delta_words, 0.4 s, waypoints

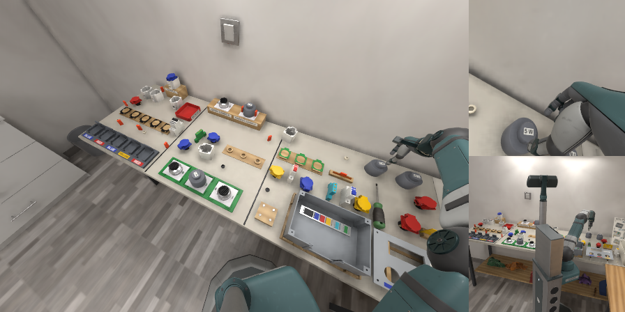R 637 520 360, 0 100 0, 66 0 75, 31, tips 15 15 125, 15 79 126, 6 44 74. Base. Head 76 55. Camera 633, 0 82 57, 100 0 0

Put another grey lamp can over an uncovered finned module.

R right 2 down 52 away 1 close 1t500500500i500500500m500500500 B500500500
